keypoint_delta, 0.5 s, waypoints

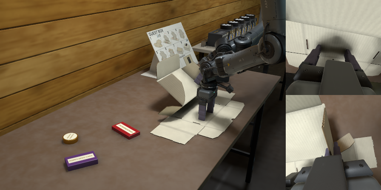R 271 509 1364, -42 86 28, 56 0 83, 6. L 281 596 1182, 0 100 0, 56 0 83, 80. Base. Camera 611, 0 39 92, 100 -1 0

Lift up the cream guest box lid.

R443479540497510460535510516 L500507500497500496502500504
